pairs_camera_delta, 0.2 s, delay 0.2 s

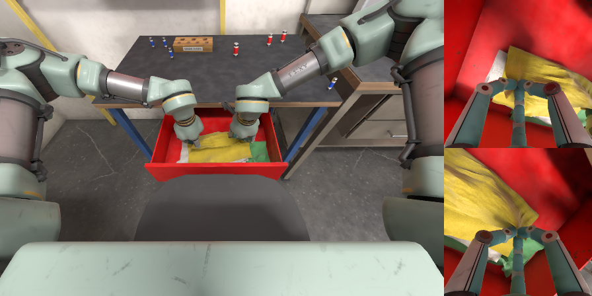R 74 -46 593, 1 29 96, 97 -25 7, 3, tips 0 -10 145, 7 3 143, -9 5 144. L -107 -25 588, 0 40 92, 50 -79 35, 0, tips 0 8 144, 8 -6 144, -6 -1 142. Base. Head 0 55. Camera 1185, -1 -56 -83

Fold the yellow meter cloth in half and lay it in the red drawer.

R: position x=+5 y=+36 z=-12 rotation rx=-13.6 ry=+0.0 rz=+0.0 grip=-3 thumb thumb_x=+0 thumb_y=+10 thumb_z=-5 index index_x=-10 index_y=-5 index_z=-5 middle middle_x=+12 middle_y=-6 middle_z=-7 | L: position x=+4 y=+32 z=-10 rotation rx=-8.4 ry=+0.1 rz=-0.1 grip=-1 thumb thumb_x=+0 thumb_y=-7 thumb_z=-4 index index_x=-10 index_y=+7 index_z=-6 middle middle_x=+9 middle_y=+2 middle_z=-5 | base forward=+0 left=+0 turn_left=+0.0
